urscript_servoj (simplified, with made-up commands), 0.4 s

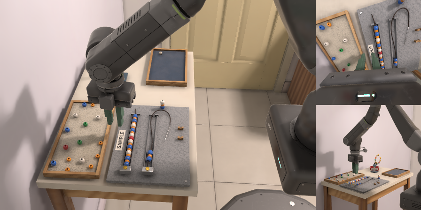R joints -5 49 81 0 50 104, 602 -17 58, 0 0 -100, -99 15 0, 18. Torso joints 484. Base. Camera 443 575 637, 6 -75 -66, -100 -7 0
servoj([-0.0905, 0.8634, 1.4073, -0.0053, 0.8743, 1.8197])
rq_move(214)
set_torso([0.484])
set_base([0.000, 0.000, 0.0000])

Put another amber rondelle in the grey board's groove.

servoj([-0.1909, 0.9870, 1.1530, -0.0015, 1.0013, 1.9176])
set_base([0.000, 0.000, 0.0001])
